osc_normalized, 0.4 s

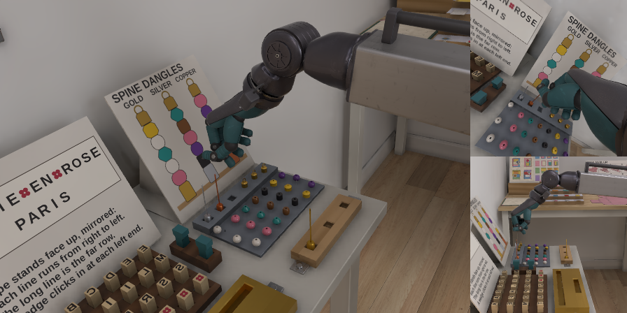R 756 352 908, -6 11 -99, 92 38 -1, 0, tips 45 71 95, 20 40 112, 6 31 96, -8 27 80, -18 28 68. Base. Camera 186 635 1300, 76 -39 -51, -51 -85 -11

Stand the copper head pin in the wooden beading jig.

[0.058, 0.022, -0.073, 0.015, 0.007, -0.012, 1.00, 0.000, 0.000, 0.000, 0.000, 0.000, 0.000, 0.000, 0.000, 0.000, 0.000, 0.000, 0.000, 0.000, 0.000, 0.000, 0.000, 0.000, 0.000]
